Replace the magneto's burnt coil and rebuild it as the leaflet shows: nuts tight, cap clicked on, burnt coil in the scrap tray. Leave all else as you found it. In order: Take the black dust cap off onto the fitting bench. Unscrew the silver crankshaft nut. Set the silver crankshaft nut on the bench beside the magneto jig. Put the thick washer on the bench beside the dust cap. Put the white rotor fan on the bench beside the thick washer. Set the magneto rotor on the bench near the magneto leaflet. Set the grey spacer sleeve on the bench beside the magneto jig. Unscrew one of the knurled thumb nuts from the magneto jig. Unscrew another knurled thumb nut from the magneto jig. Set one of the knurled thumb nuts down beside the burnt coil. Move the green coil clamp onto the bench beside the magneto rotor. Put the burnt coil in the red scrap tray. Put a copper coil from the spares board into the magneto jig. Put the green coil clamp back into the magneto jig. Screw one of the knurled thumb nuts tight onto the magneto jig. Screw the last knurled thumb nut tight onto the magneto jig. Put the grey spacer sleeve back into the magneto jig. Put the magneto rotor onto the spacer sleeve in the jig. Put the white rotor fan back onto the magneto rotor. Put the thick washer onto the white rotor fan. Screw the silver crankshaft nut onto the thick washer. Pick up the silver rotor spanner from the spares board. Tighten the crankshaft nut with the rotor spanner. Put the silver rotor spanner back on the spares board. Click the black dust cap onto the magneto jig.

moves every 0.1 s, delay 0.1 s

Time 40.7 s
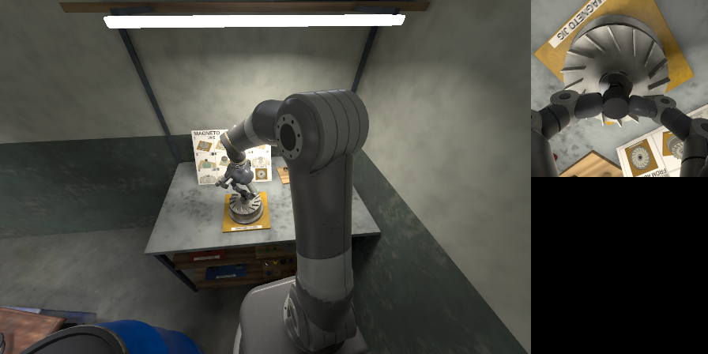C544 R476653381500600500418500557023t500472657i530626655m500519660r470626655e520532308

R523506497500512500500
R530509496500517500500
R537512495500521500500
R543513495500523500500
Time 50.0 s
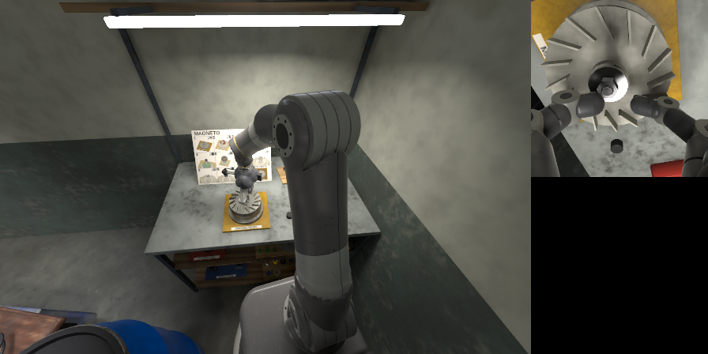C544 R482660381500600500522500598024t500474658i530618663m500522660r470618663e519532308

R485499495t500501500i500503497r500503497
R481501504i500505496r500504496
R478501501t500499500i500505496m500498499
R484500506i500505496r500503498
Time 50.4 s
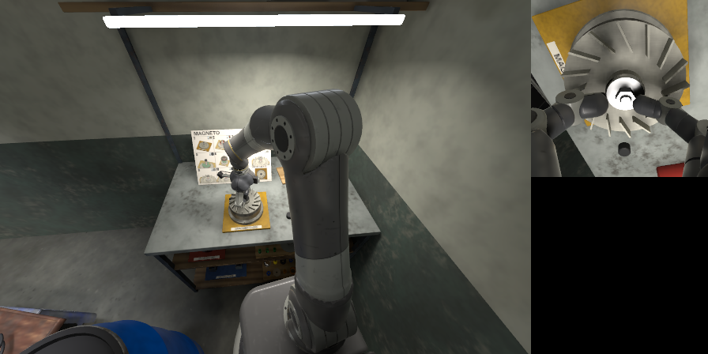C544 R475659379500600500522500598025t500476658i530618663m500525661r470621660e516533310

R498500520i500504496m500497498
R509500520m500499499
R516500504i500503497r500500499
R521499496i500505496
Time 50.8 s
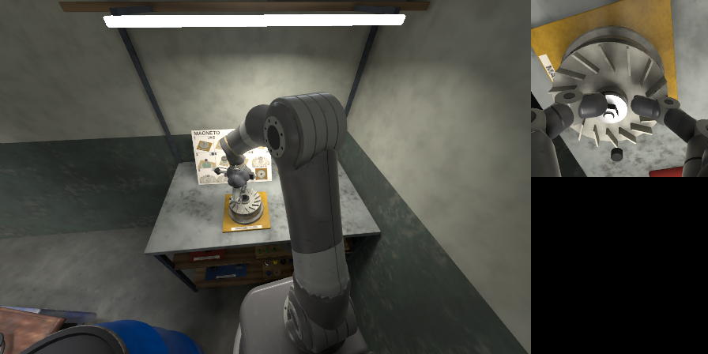C544 R475659384500600499522501598025t500473659i530619662m500522660r470623658e517535313

R525500500t500503499i500505496m500500501r500502498
R517500496t500505499i500505496r500503497
R504501482t500506498i500501499r500503497
R491500480r500503497
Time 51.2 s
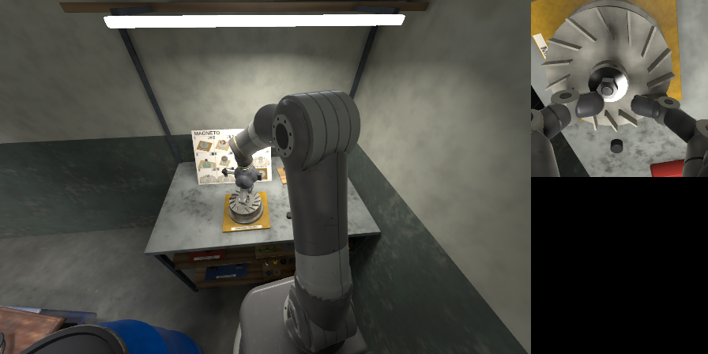C544 R482659381500600500522500598024t500474658i530624658m500522660r470620661e519532308

R484499495t500501500i500501499r500503497
R482500504i500501499r500503497
R479501501t500499500
R484500506m500497498r500503497
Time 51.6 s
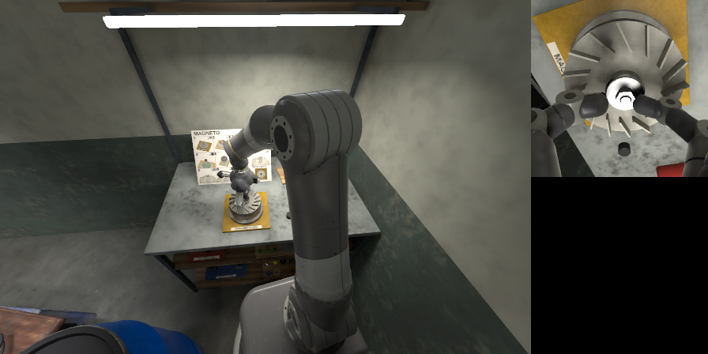C544 R475659379500600500522500598025t500476658i530624657m500525661r470618663e516533310

R497500520r500503497
R509500520
R516500504r500505496
R521499496m500500501
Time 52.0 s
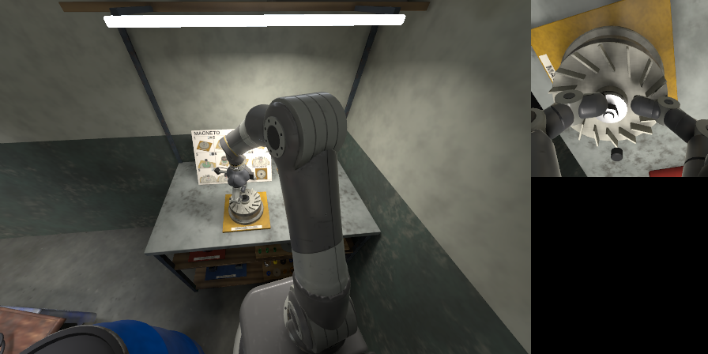C544 R475659384500600499522501598025t500473658i530625657m500522659r470615665e516535313

R526500500t500503499
R517500495t500505499r500505496
R503501482t500506498r500505496
R491500481
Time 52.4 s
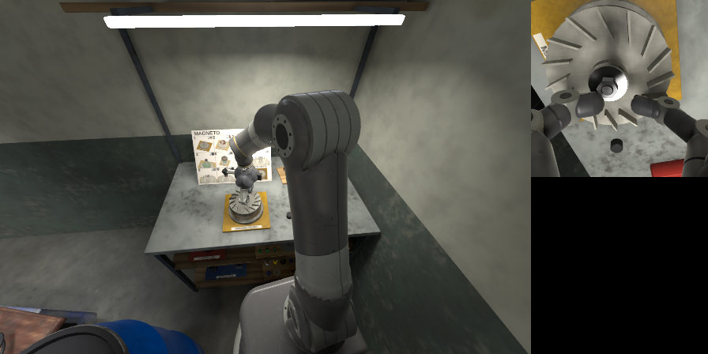C544 R482659381500600500522500598024t500474658i530625657m500522660r470622660e519532308

R485499495t500501500
R482500504r500502498
R478501501t500499500m500498499
R484500506
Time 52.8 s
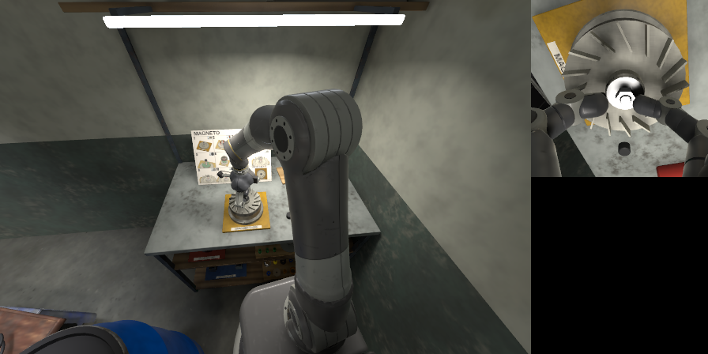C544 R475659379500600500522500598025t500476658i530625657m500525661r470623659e516533309

R498500520m500497498
R509500520m500499499
R515500504
R521499496
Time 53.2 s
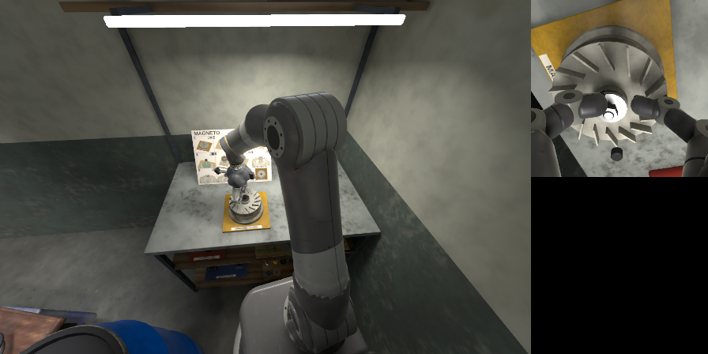C544 R474659384500600499522501598024t500474658i530625657m500522660r470623659e515535313

R526500500t500503499
R518500495t500505499
R504501482
R491500480t500504499
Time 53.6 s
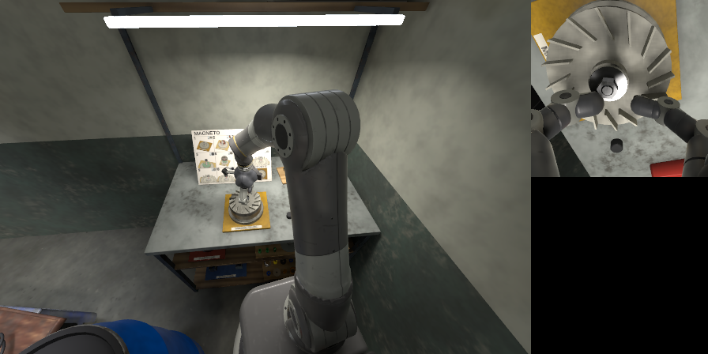C544 R482659381500600500522500598024t500474658i530625657m500522660r470623659e519532308

R484499495t500501500
R481500505
R478501501t500499500m500498500
R485500505m500497500
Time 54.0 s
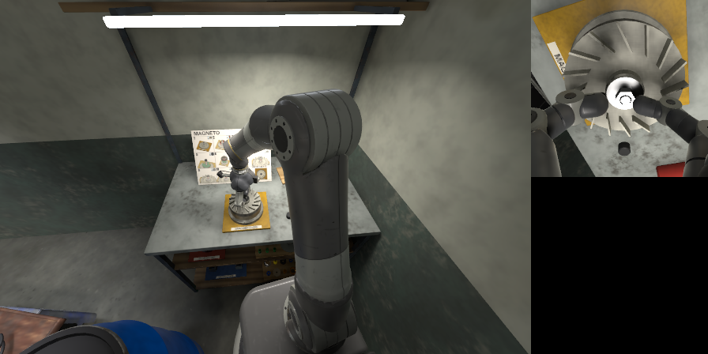C544 R475659379500600500522500598025t500476658i530625657m500525660r470623659e516533309

R498500520e500507516
R509500520
R516500504
R521500496
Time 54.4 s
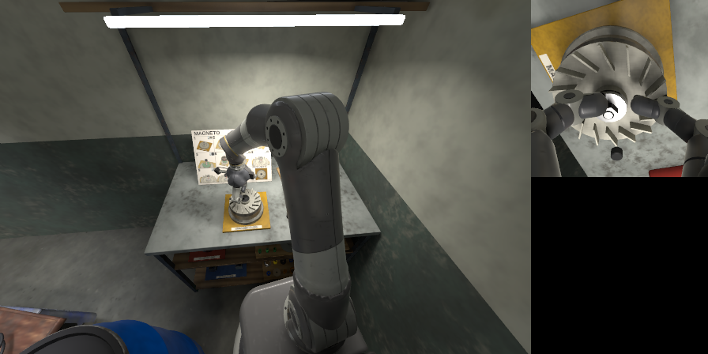C544 R474659384500600499522501598024t500474658i530625657m500522660r470623659e517535313

R527500500m500501500
R518500495t500504499
R504501482t500506498
R491500481
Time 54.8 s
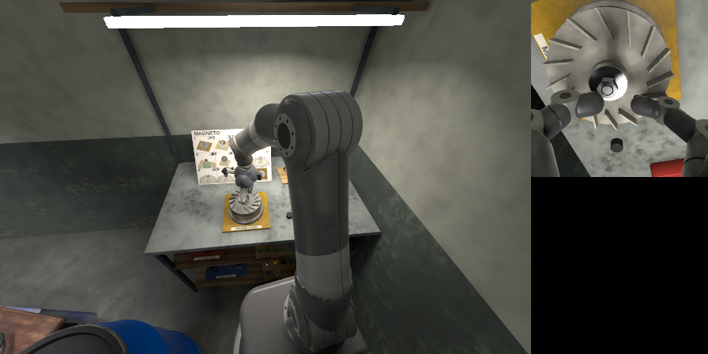C544 R482659381500600500522500598025t500474658i530625657m500522660r470623659e520532308

R484499495t500501500
R481500504
R479501500m500498499
R485500501m500497499
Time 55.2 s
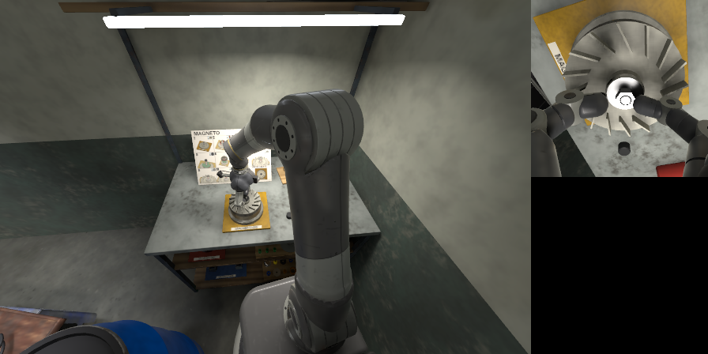C544 R475659379500600500522500597026t500476658i530625657m500525661r470623659e517533310

R498500509m500496499
R509500511m500498500
R514500503
R511500497m500501500
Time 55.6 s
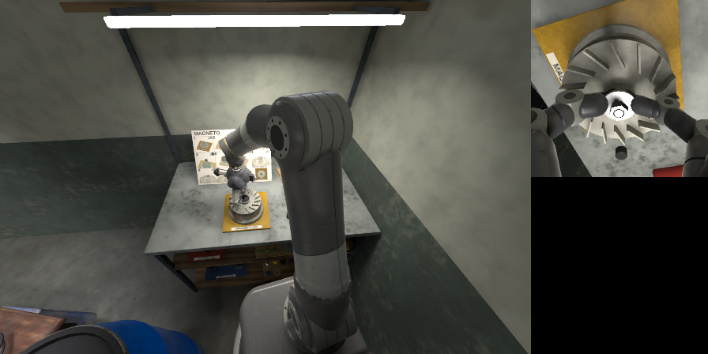C544 R475659381500600500522500598022t500476658i530625657m500522660r470623659e517534311

R505500498m500501500
hold
hold
R499500500
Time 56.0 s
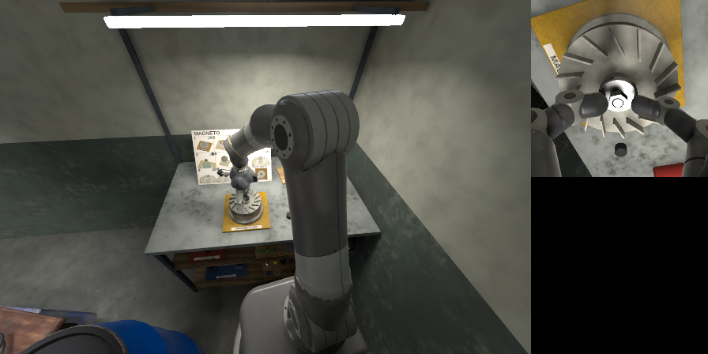C544 R477659381500600500522500598023t500476658i530625657m500522660r470623659e518533311

R493500502
R488500504
R491500509
R498500512
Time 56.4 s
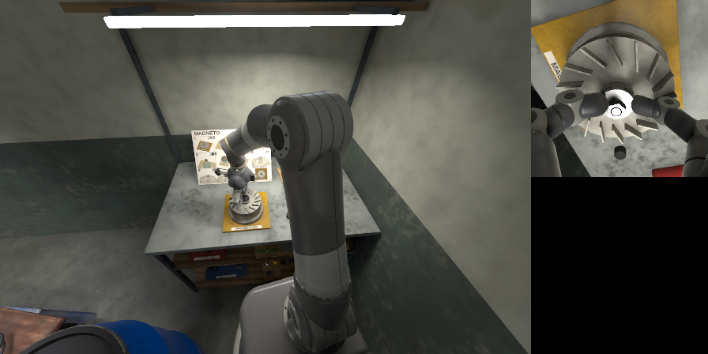C544 R474659383500600500522500598023t500476658i530625657m500522660r470623659e516535313

R508499505
R516500496
R524500497t500501499
R525500500
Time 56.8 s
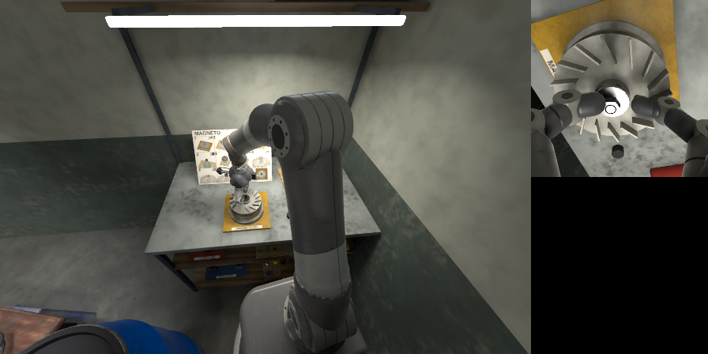C544 R479658383500600500522500598027t500472659i530625657m500522660r470623659e518534312

R513501490t500505498
R499501479
R489500485
R483500501t500501500
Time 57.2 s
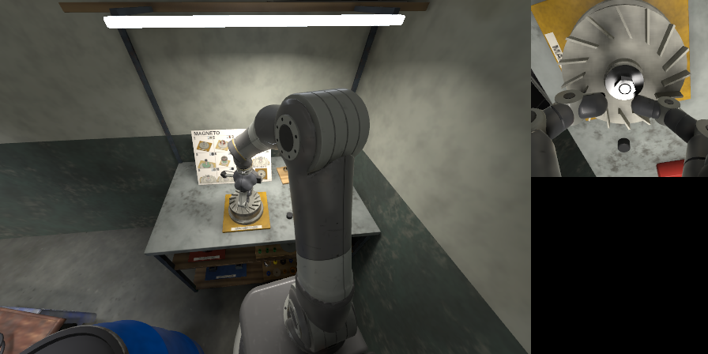C544 R480659378500600500522500598024t500476658i530625657m500523660r470623659e519532308

R479501504t500499500
R479500501t500499500m500497499
R490500510
R503500523
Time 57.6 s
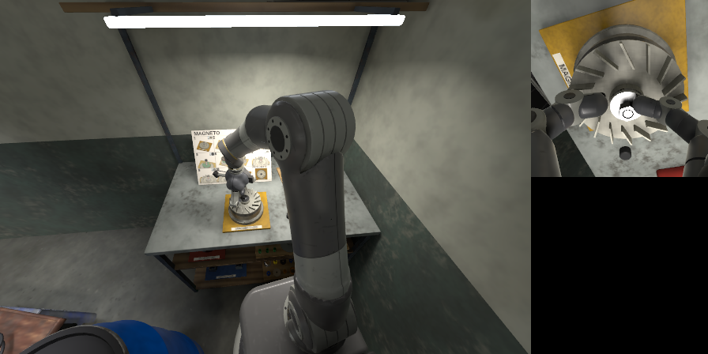C544 R473659381500600500522500598024t500475658i530625657m500523660r470623659e516534312

R513500515
R517500499
R524500496
R525500500t500503499
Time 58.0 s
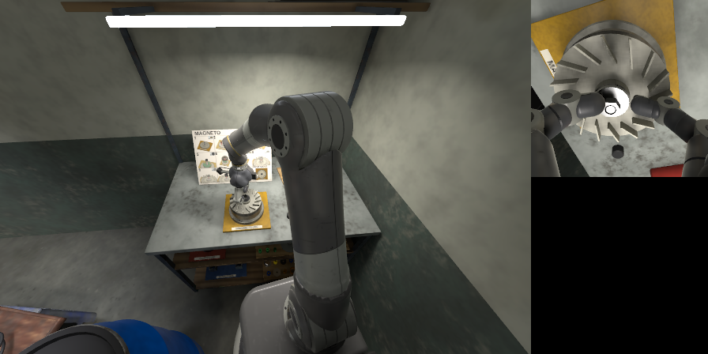C544 R479659383500600500522500598027t500472659i530625657m500522660r470623659e518534312

R513501491t500505499
R498500479t500506498
R488499485t500503499
R484500500t500501500
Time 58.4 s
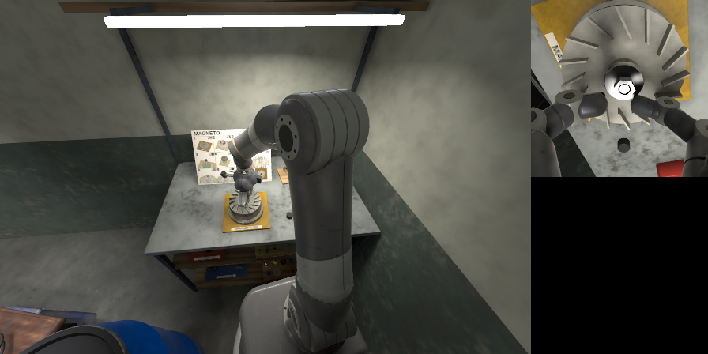C544 R480658378500600500522500598023t500476657i530625657m500523660r470623659e519532308

R480501504t500499501m500499500
R479500501t500499500
R489500510t500499500m500497499
R502501522
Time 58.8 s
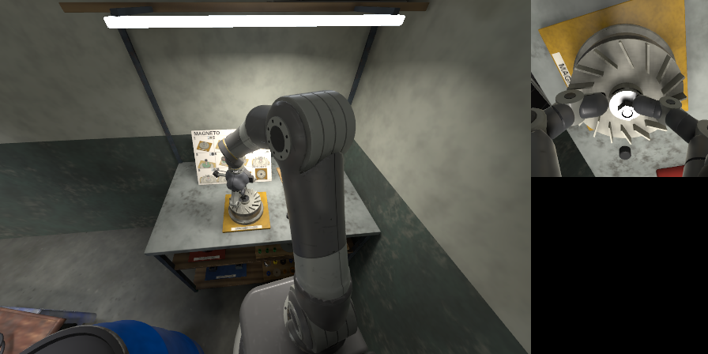C544 R473659381500600500522500598024t500476658i530625657m500523660r470623659e516534312

R512500515
R517499500m500501500
R523499497m500501500
R525500500t500504498
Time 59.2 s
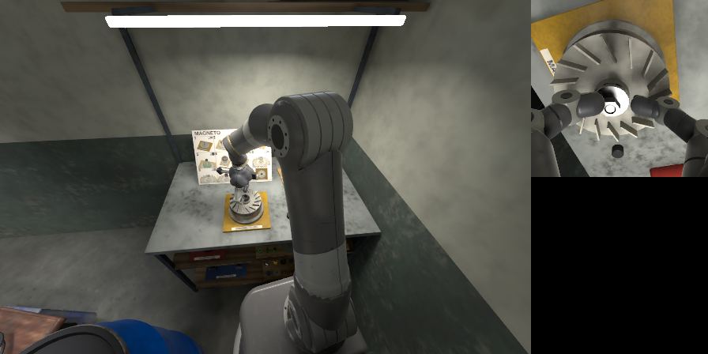C544 R479658383500600500522500598027t500472659i530625657m500522660r470623659e518534312

R513501490t500505498
R498501479t500506498
R488500485t500502499
R483499500t500500501
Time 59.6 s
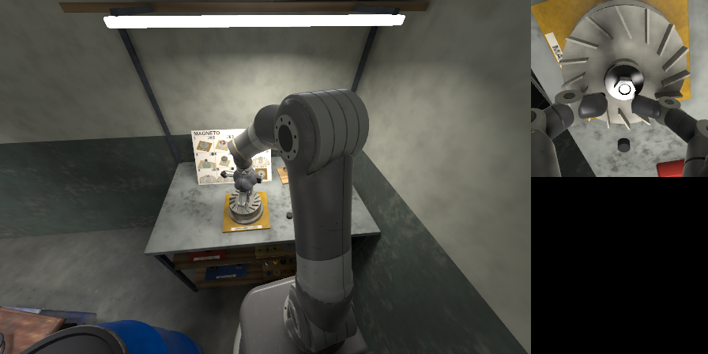C544 R480659378500600500522500598024t500476657i530625657m500524660r470623659e519532308

R480500504t500499501m500498500
R480500501
R490500511m500496499
R503501523m500496499
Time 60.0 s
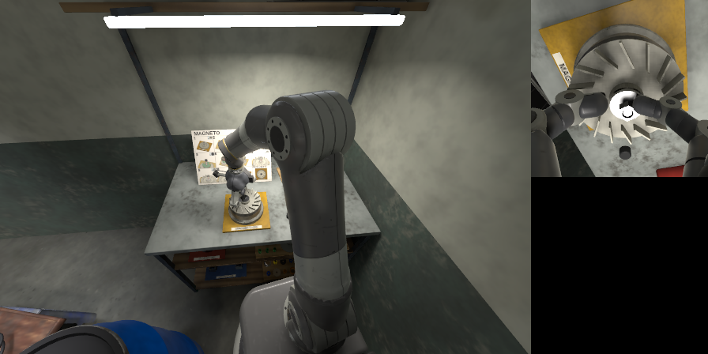C544 R473658381500600500522500598024t500476658i530625657m500523660r470623659e516534312

R512501514m500499500
R517500499
R523499497t500501499m500501500
R524500500
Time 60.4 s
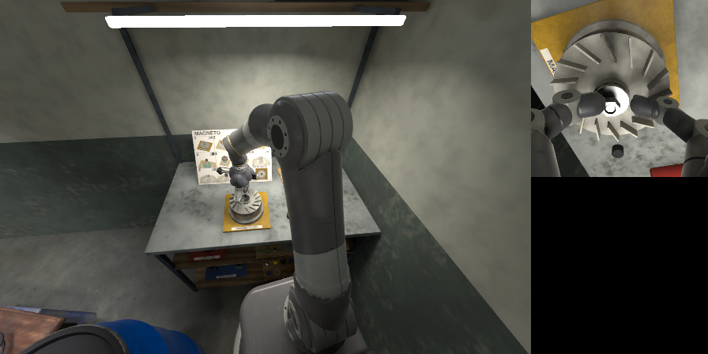C544 R479658383500600500522500598026t500472659i530625657m500522660r470623659e518534312

R513501490t500505498
R497500478t500505498
R487499485t500502500
R483500501
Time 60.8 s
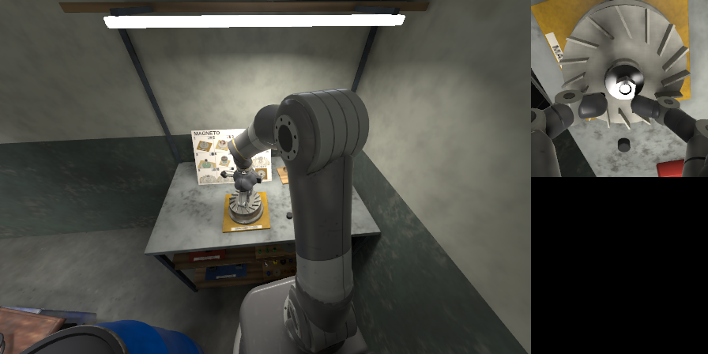C544 R480658378500600500522500598024t500476657i530625657m500523661r470623659e519532308

R480501504
R480500499
R491500504m500497499
R504500512e503503508
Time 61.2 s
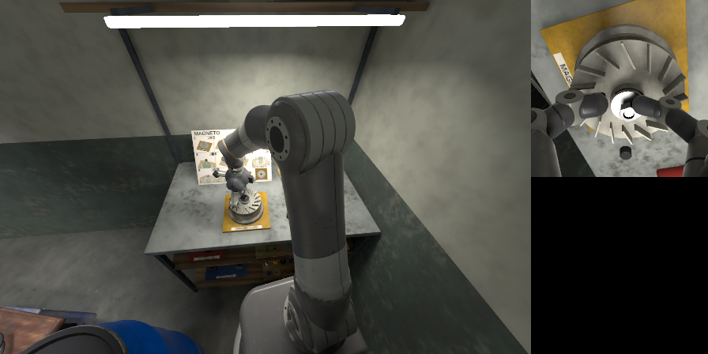C544 R473659380500600500522500598023t500476658i530625657m500523660r470623659e516533311

R511500508m500499500e507501504
R513500500
R509500497
hold
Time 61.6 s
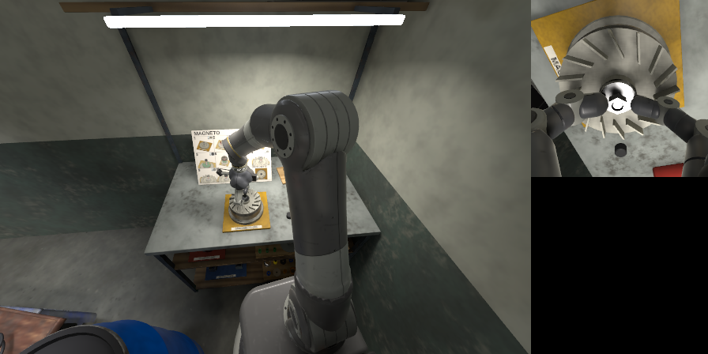C544 R477659381500600500522500598022t500476658i530625657m500522660r470623659e518533311

hold
hold
Rt500504500m500496500r500502498
Rt500505500m500495500
Rm500495500
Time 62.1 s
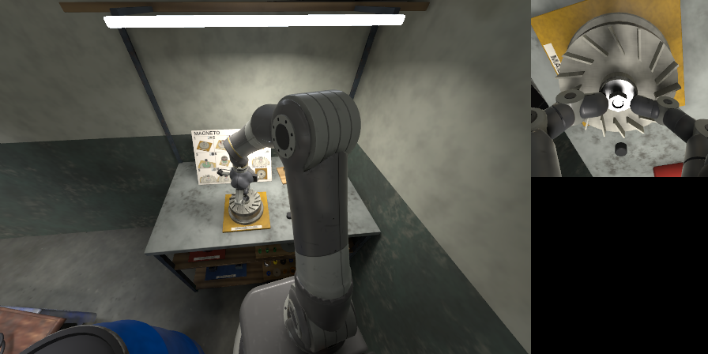C544 R477659381500600500522500598018t500478658i530625657m500519660r470622659e518533311

Rt500499500m500495500
Rt500501498m500496498r500502498
Rt500507496i500495504m500487493r500499501
Rt500514492i500493506m500480487r500496504
Rt500515492i500493506m500479487r500492506
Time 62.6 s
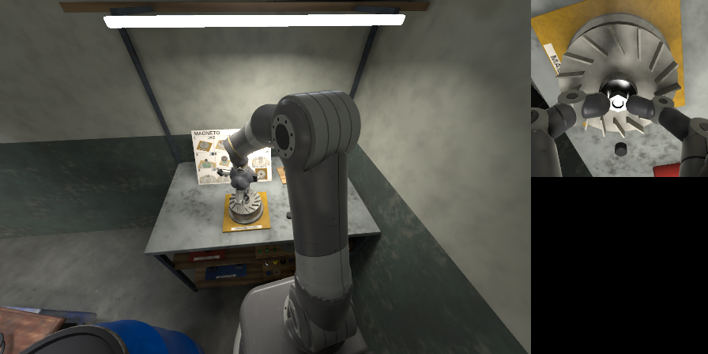C544 R477659381500600500522500598013t500479658i530622659m500516659r470621660e518533311

R500499500500503500500t500515492i500492506m500478487r500491507
R500499500500520500500i500492506r500492506
R500499500500535500500i500492506r500492505
R500499500500526500500i500492505r500494504
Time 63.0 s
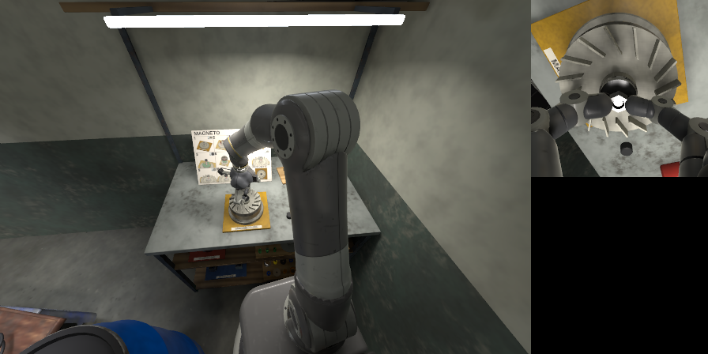C544 R477658381500600500535500594012t500480657i530614665m500516659r470613667e518533310

R500499500500505500500i500492505r500495503
R500499501500480500500i500492505m500477486r500494504
R500500501500464500500i500492505r500495503
R500500501500472500500
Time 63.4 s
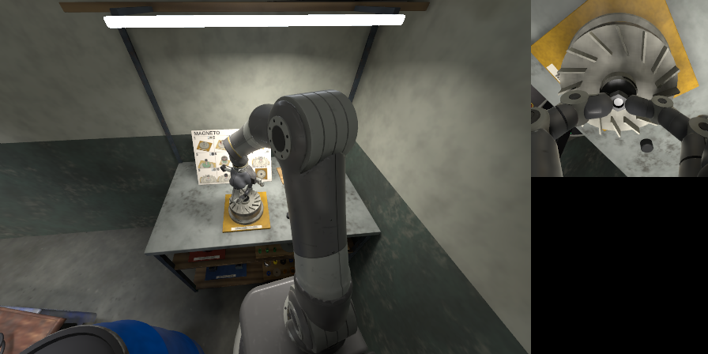C544 R477658381500600500537500593012t500481657i530604672m500516660r470604672e518533311

R500500500500486500500
R500500500500483500500
R500500500500473500500
R500500500500462500500
